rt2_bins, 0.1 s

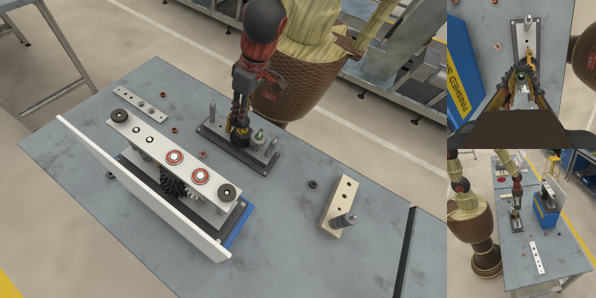R 454 2 205, 0 0 -100, -100 3 0, 25. Base. Camera 839 164 675, -46 -24 -86, -58 81 8

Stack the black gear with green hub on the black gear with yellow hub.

0 121 131 126 127 127 125 255 128 128 128
